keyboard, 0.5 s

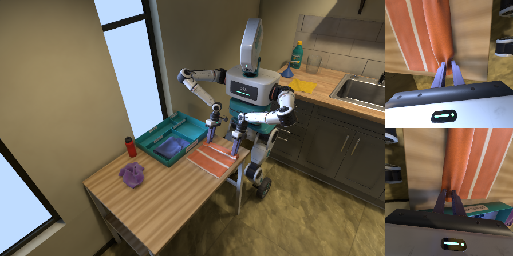R 45 1107 1245, -24 93 -28, -62 -37 -70, 19. L 202 1108 1113, -25 93 -27, 61 37 70, 19. Base. Camera 1132, -4 62 79, 100 7 0

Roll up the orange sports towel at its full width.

R> a1 f1 s1 k2 j1 x14 L> a1 k2 j1 x13
